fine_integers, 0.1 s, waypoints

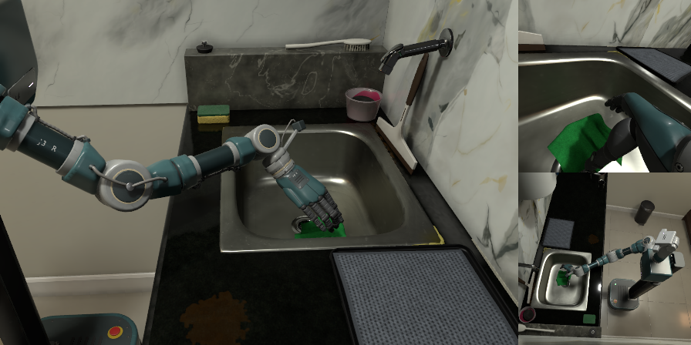R 729 -7 799, 34 20 -92, 60 -80 5, 96, tips 15 -12 123, 21 106 124, 4 106 125, -12 107 121, -28 103 103. Camera 534 -857 1453, 5 84 -54, 100 -6 0
72903,-661,79926,-28434,-9697,-5979,9600,1500,-1248,12285,2142,10577,12418,368,10636,12511,-1231,10659,12143,-2786,10340,10277

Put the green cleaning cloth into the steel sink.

71969,-1053,86385,-28522,-9755,-6093,9600,1508,-1235,12291,2147,10581,12452,393,10737,12490,-1224,10677,12135,-2760,10348,10283
